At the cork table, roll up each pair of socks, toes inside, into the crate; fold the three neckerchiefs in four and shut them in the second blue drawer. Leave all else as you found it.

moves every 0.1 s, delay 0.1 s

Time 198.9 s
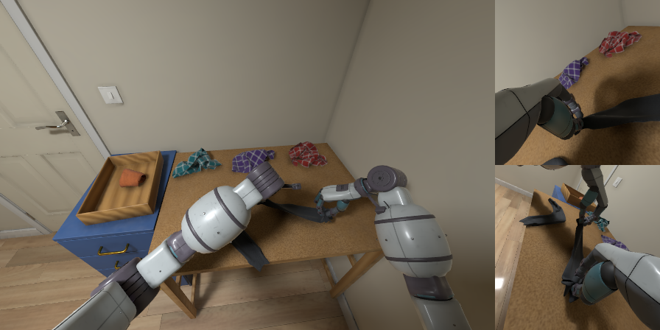C541 R575657361500600500411500546000t523551651i530571654m506569653e609645250 L512647372500600500511500401000t523447651i531429654m507432652e422636289 E494541

R485469501499504500500m501496498e497498513 L485484503
R483470501500504500500e495498514 L483482503
R482476499500504500500t502520492i500485494m501495498 L480486503
R480483498500504500500 L479492501
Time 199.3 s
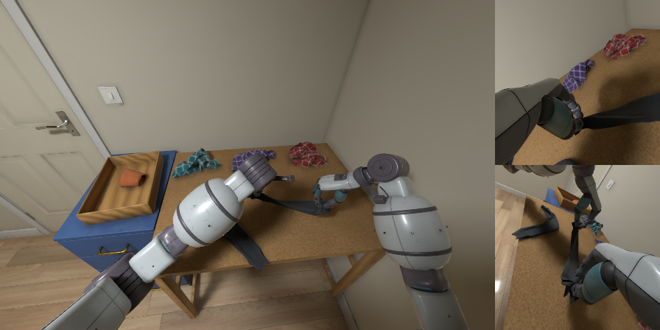C541 R569644361500600500414500551000t522551651i529570654m506569653e607645255 L506640374500600500511500401000t523447651i531429654m507432652e419633291 E494541

R478488498500504500500 L479494500
R477493498500504500500 L478496500500499500500
R475497497500504501500i499485494 L475498499
R473497496500503501500m500495498e484507503 L473498499500498500500e478497493
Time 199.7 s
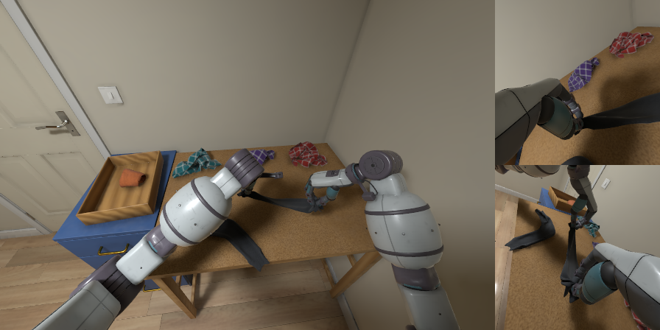C541 R560640360501600500417500556000t523551652i530570654m506569653e604646258 L497638374500600500511500401000t523447651i531429654m507432652e413633289 E494541

R470497496500503500500e482508503 L471498498
R468497496500504500500 L469499498
R467498495500504500500 L468499498499499500500
R467499494500504500500 L468500498499498500500
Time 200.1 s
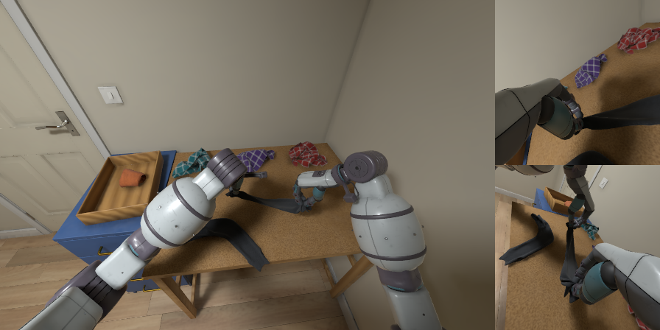C541 R548638358500600500420500560000t522551652i530570654m506569653e598648259 L485637373500600500513500401000t523447651i531429654m507432652e403631286 E494541

R467499495500504500500 L468499497
R467500495500504500500e479508503 L469500496500499500500
R468500495500504500500e478507502 L468500497500498500500
R468500495500503500500e479507501 L469501497
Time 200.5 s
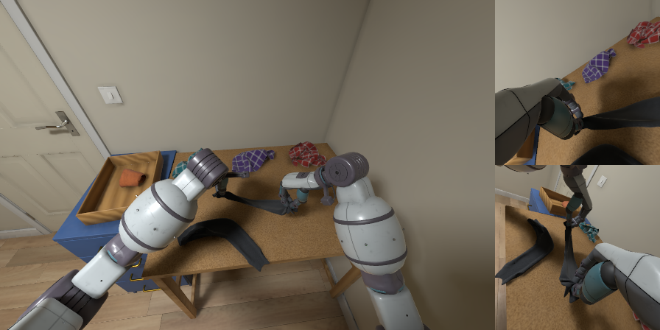C541 R535638356500600500424500565000t522551652i530570654m506569653e590651260 L472637372501600500515500401000t523447651i531429654m507432652e394631280 E494541

R470500495500503500500 L470500497500498500500
R470503495500503500500 L470503496
R470504495500504500500 L470504497500498501500
R470505495500504501500 L470505497e478494484
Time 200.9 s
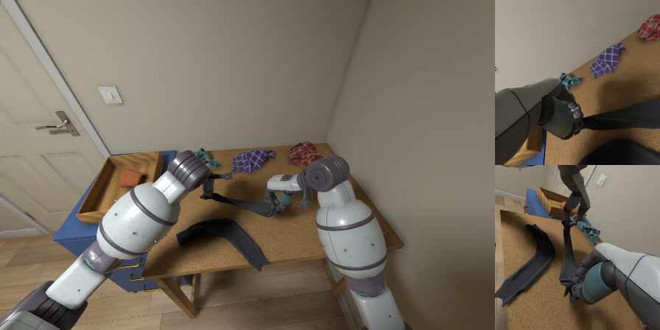C541 R522639355501600500427500568000t522551652i530570654m506569653e582653261 L459638371501600500517500402000t522447651i531429654m507432652e386630274 E494541

R470506495500504500500 L470506497500498500500e478494483
R471506495500503500500 L471506496500498500500
R477505496501502500500 L477506497
R484504497501502500500 L483504498500499500500
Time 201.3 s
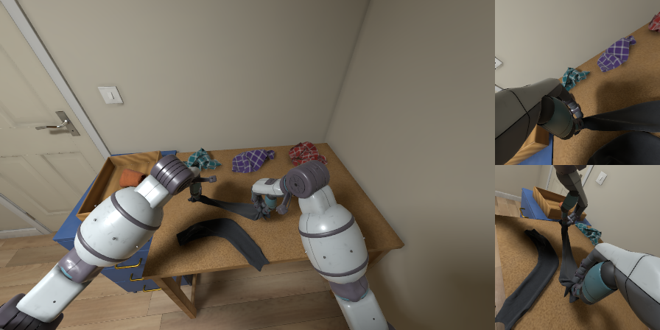C541 R510641353500600500430501572000t522551652i530570654m506569653e575655260 L447640370500600500520500402000t522447651i531429654m507432652e377628267 E494541

R492503499 L492501499
hold
hold
R501500500
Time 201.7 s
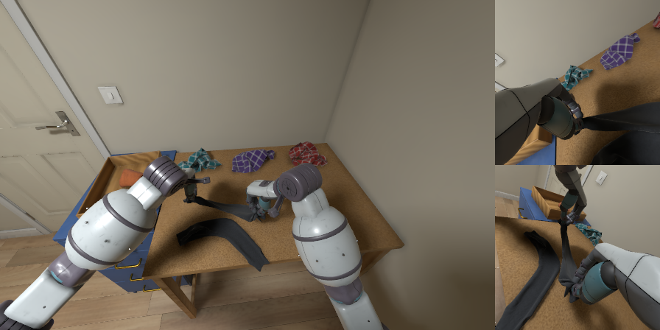C541 R507642352500600500431500573000t522551652i530570654m506569653e572656259 L444641370501600500521500402000t522447651i531429654m507432652e374627264 E494541

hold
hold
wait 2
R499504497 L500504497
R498508493e497504490 L499509494
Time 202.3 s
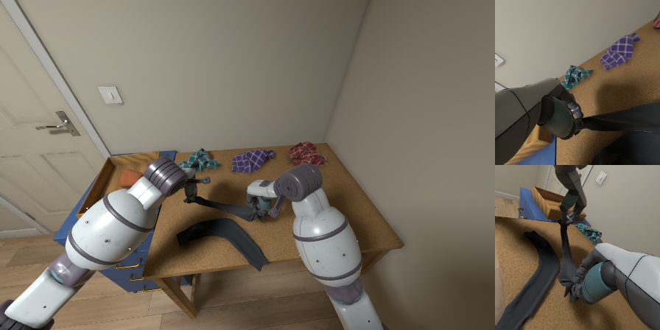C541 R507642352500600500431500573000t522551652i530570654m506569653e572656259 L444641369500600500521500402000t522447651i531429654m507432652e374627265 E494541

R498512489499501500500 L499514490
R497512488 L498514489
R497513487 L498515488
R497515487500501500500 L498516488
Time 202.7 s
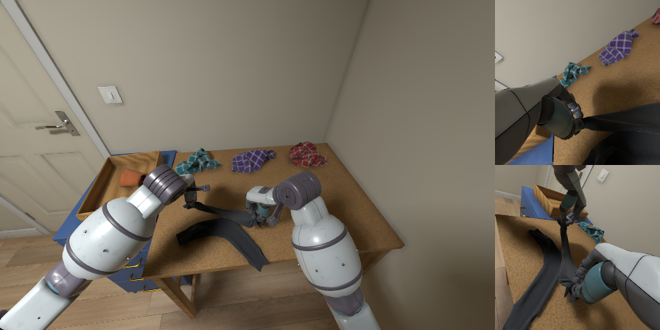C541 R506646348500600500432501573000t522551652i530570654m506569653e572658254 L444646366500600500521500402000t522447651i531429654m507432652e373628260 E494541

R498515487 L498516488
R498515487 L497516488
R498515488 L496516488
R498516488500501500500 L496516487e492499485
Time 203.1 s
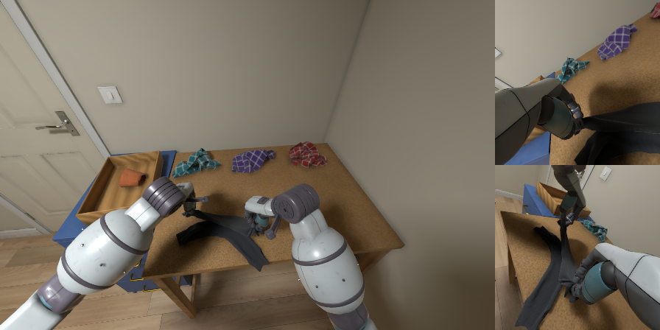C541 R505652342500600500433500574000t522551652i530570654m506569653e573659246 L442652361500600500521500402000t522447651i531429654m507432652e371630254 E494541

R498515488 L495515488
R498515488 L494516487
R499515488 L494515487500501500500
R499515488 L494515487
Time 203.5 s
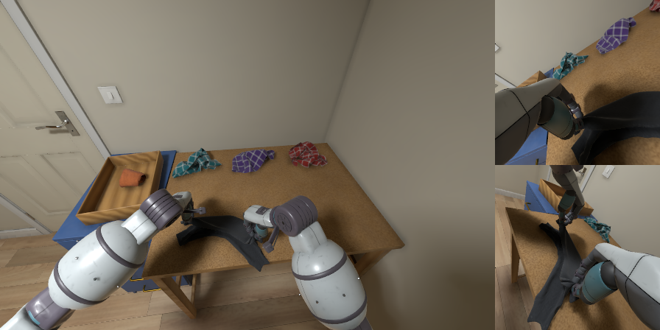C541 R504658338500600500433500575000t522551652i530570654m506569653e574660238 L440659356500600500521500402000t522447651i531429654m507432652e368630247 E494541

R498515487 L495514488
R497515488 L496514487
R497515487e498501478 L496512487
R497515488e498500479 L496512487
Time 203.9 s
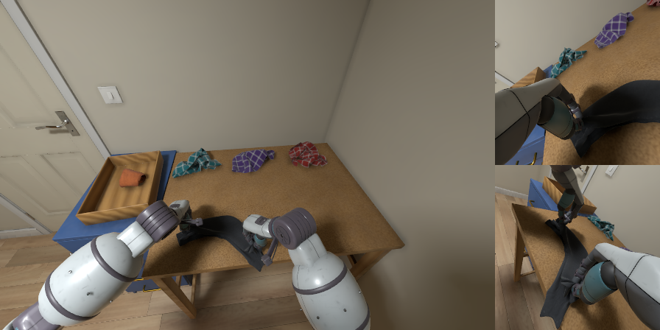C541 R504665333500600500433500575000t522551652i530570654m506569653e575660230 L438665350500600500520500402000t522447651i531429654m507432652e366630241 E494541

R497512489e499500483 L497509490
R498508492e501500489 L498507492
R499504496e501500494
Re500500498 L500501499
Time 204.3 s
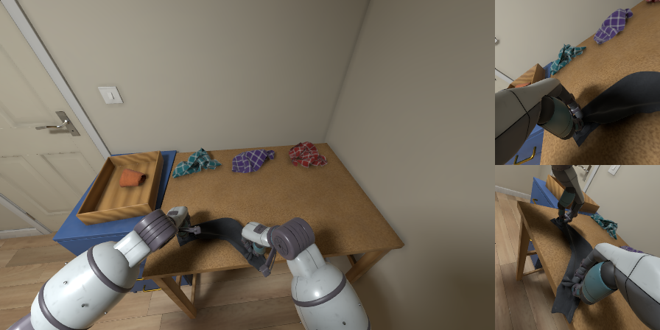C541 R503669329500600500433500575000t522551652i530570654m506569653e575661224 L437668347500600500520500402000t522447651i531429654m507432652e364629236 E494541

hold
R500501500
hold
hold
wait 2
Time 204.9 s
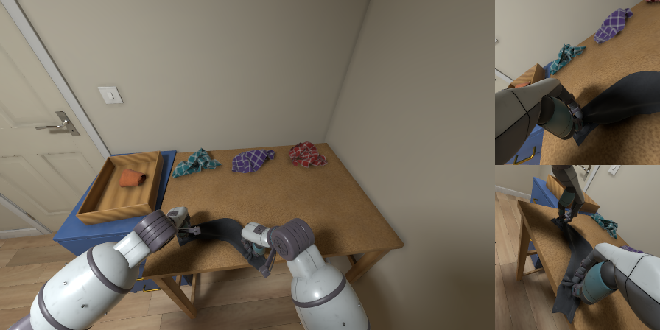C541 R502669329500600500433500575000t522551652i530570654m506569653e574661223 L437668347500600500520500402000t522447651i531429654m507432652e364629236 E494541

R501501499501501501500 L499501498500497500500
R502503497502501502500 L497501496500495501500t501485494i499514495
R502503496502501502500t501514495i500488496m500497499 L498501495500495501500t501489496i499512496m499500500
R502501496t500502499i500496499m500501500 Lt501491497i499510497
R502500497t499492501i500503500m500505501 Lt500495499i499507498m500498501
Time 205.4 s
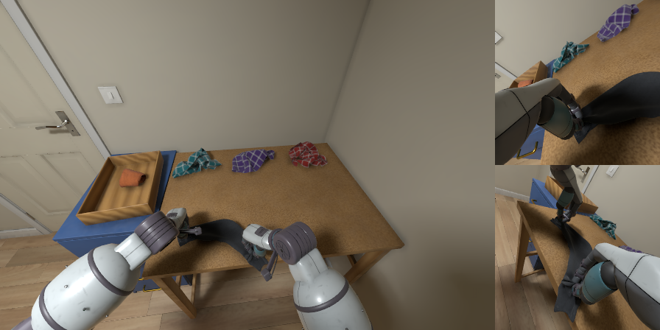C541 R503670328498600502434498575000t522551652i530570654m506569653e575660220 L436669345500600500525500403000t522447651i531429654m506432652e365630235 E494541

R503501497t499492501i500502500m500504501 Lt500504501i499502499m500496502
R503501497t499489501i500506500m500507501 Lt499511502i499496500m500493502
R503500497t500495501i500503501m500503501 L500500499t499510502i500498500m500497501
R503500497t500495501i500506501m500506501 Lt500511502i500494501m500495501
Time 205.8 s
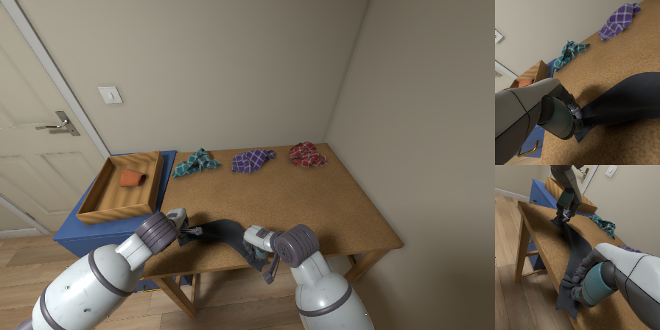C541 R504670327498600502434497575010t521543653i530573654m506574654e576660218 L436669345499600500526500403002t522451652i530429654m506428654e365630234 E494541

R502500497t500498500i500503500m500503500 Lt500504501i500498501m500499501
R502500497t500495500i500506500m500507500 Lt500505500i500495500m500495500
R502500498t500499500i500501500m500502500 Lt500501500i500499500m500499500
R502500498t500497500i500503500m499504500 L499500500t500504500i500496500m500496500
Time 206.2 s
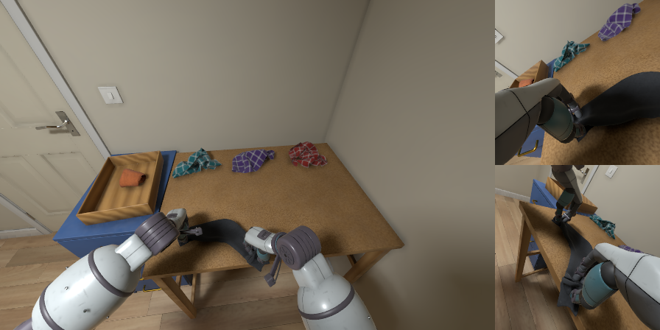C541 R505670326498600502434497575020t521538653i530578655m506580655e577660217 L436669345499600500526500403015t521460653i530424655m506424655e365630234 E494541

R502500498 Lt500501500i500499500m500499500
R502501498t501495500i500505500m500506500 Lt500504500i500496500m500496500
R502501498t501498500i500501500m500503500 Lt500501500i500499500m500499500
R502500498t500496500i500503500m500505500 Lt500504500i500496500m500496500
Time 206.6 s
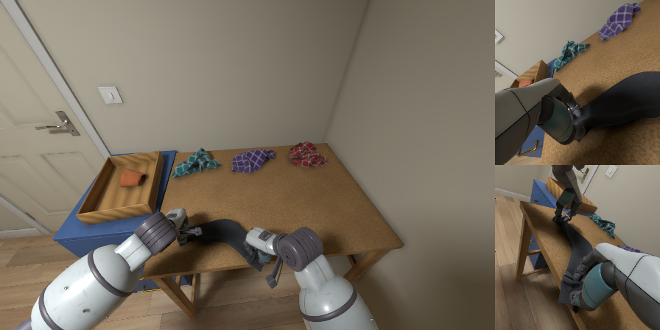C541 R506670325498600502434497575027t521535653i530582655m505584655e578659216 L436669345499600500526500403021t521463653i530421655m506421654e365630234 E494541

R502500499t500498500m500503500 Lt500501500i500499500m500499500
Rt500495500i500506500m500505500 Lt500504500i500496500m500496500
R501501499t500492500i500508500m500505500 Lt500507500i500494500m500494500
Rt500492500i500509500m500506500 Lt500507500i500493500m500493500
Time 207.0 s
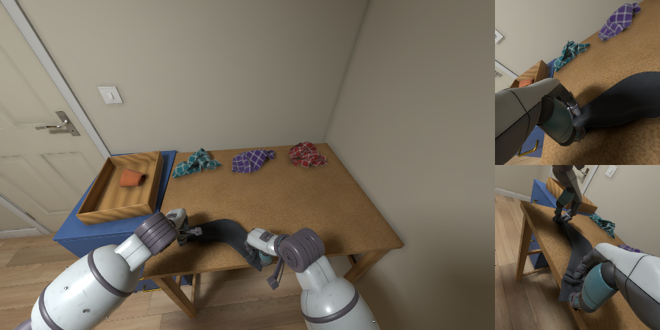C541 R506670324498600502434497575035t521531653i530585655m505589654e579659215 L436669345499600500526500403027t521465653i530418655m506418654e365630234 E494541

Rt500494500i500505500
Rm501503500
hold
hold
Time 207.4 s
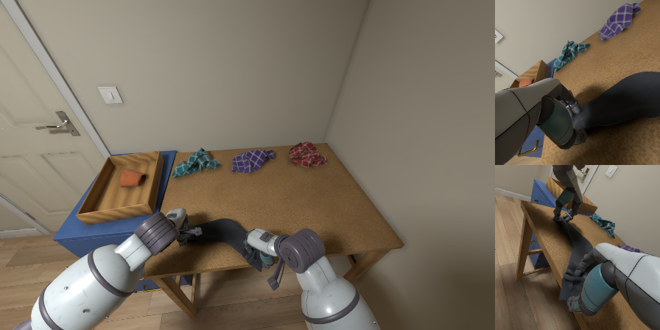C541 R506670324498600502434497575050t521523653i530593655m506594654e579659215 L436669345499600500526500403040t521472653i530411655m506411654e365630234 E494541

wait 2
R501494500501500501500t500498500i500501500m500501500 L499488500500501500500t500502500i500499500m500499500
R501488499503499502500m500502500 L498476500500503499500t500501500
R502483498504499503500t500497500i500503500 L495464501500504499500t500504500i500496500m500496500e486485509
R502483497504499503500i500502500m499500500 L492462500500505500500t501501500i500499500m500499500e483482509
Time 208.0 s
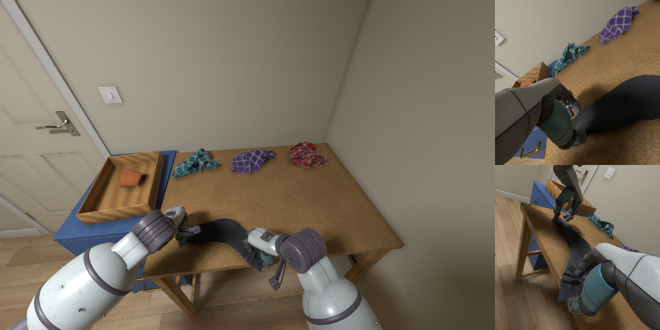C541 R507668324497600504434495575052t521522653i530594655m506595654e580659214 L436664345500600500524500403042t521473653i530411655m506411654e363629235 E494541

R503487498504500503500t500498500i500502500m499500500 L489464501500508500500t501504500i500497500m500497500e480478506
R502491499504500503500 L486470500499511500500e477473500
R502495498504500504500t500498500i500501500m500501500 L483474500499514500500e473469496
R501495498504500504500i500501500 L479475500500515499500t500501500
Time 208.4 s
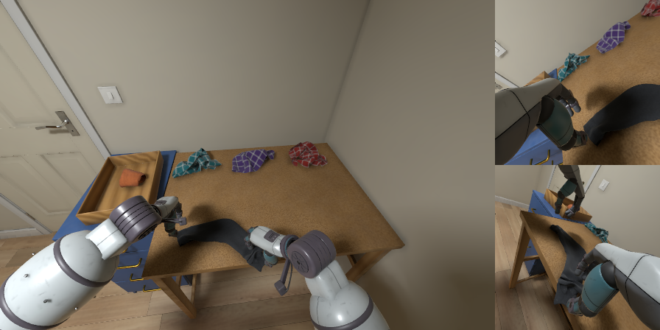C541 R507662323492599509434488574055t521520653i530596655m505596654e582658212 L432650345500600500513500401048t522476653i530408655m506408655e355620237 E494541

R502497498503500503500 L476477499500515499500
R501495498504500503500i500501500m500501500 L472477499500515499500
R502497498503500503500 L468480499499516500500
R501497498504500503500t501499500i500501500m500501500 L464481498499515500500
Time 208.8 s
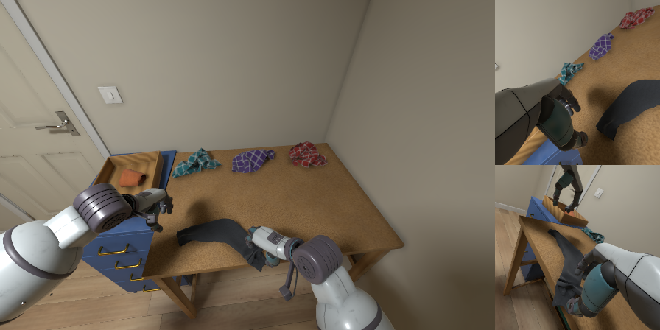C541 R508660323487598514435481573058t521519653i530597655m505597654e584657207 L423640345500600500492500400050t522477653i530407655m506407655e344605233 E494541

R501498499504500503500 L461482498500515499500
R501498498503500503500i500501500m500501500 L458484498500515499500
R501498499503500503500t500499500 L454486497500515499500
R501499499504500503500t500499500i500501500m500501500 L452488497499515499500
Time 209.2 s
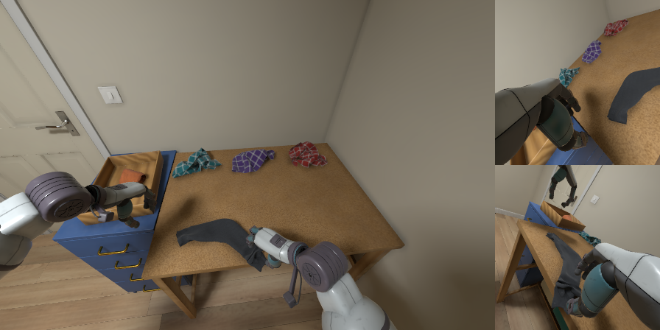C541 R508659322483597519436475572059t522518653i530598655m505598654e585655202 L407633344500600500470500405050t522477653i530407655m506407655e333585225 E494541

R501500499504500503500 L448492497499515500500
R501500499504500503500 L447494497500515500500
R501500499503500503500 L455496498500512500500
L468498498500508499500
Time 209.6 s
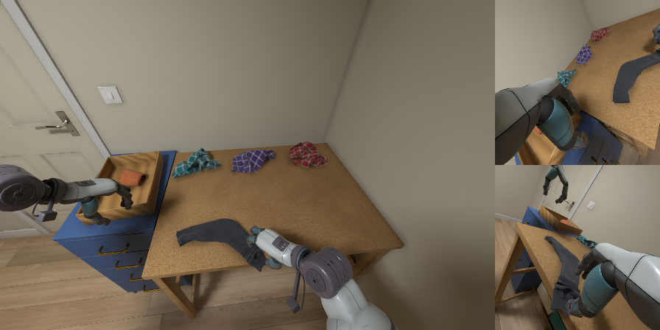C541 R508659322479595524437468571060t522518653i530598655m505599654e587654198 L387629343500600500450500413050t522477653i530407655m506407655e327564218 E494541

R500500500501500501500 L483500499
hold
hold
hold
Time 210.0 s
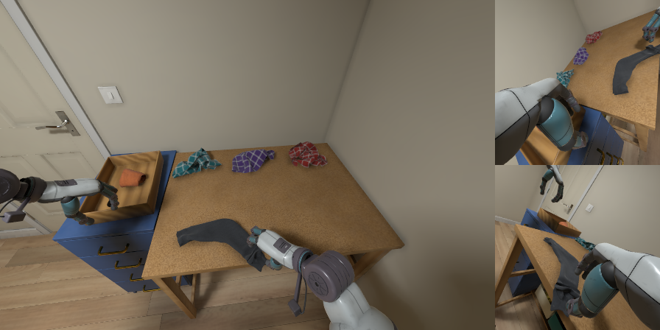C541 R508659322477594526438465570061t522518653i530598655m505599654e588653196 L378628342501600500444501417050t522477653i530407655m506407655e326558216 E494541

Rt500498500i500502500m500501500
R501502498501500501500m500502500
R502503496502500502500
R503504495502500503500
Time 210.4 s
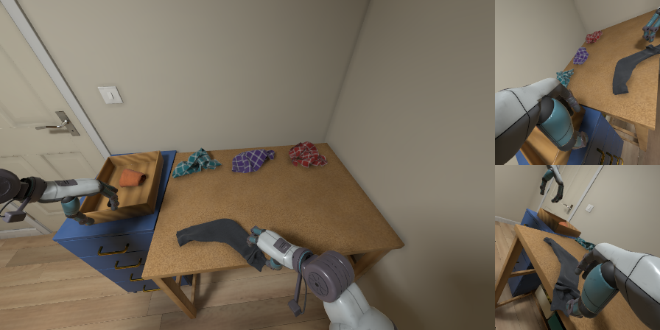C541 R508659322477594526438465570063t521516653i530600655m505600654e588653196 L379628342501600500444500417050t522477653i530407655m506407655e326558216 E494541

R503504495503500503500t500497500i500502500m500502500
R503505496503500502500i500503500m500503500
R502506496503500502500
R502505496503500503500
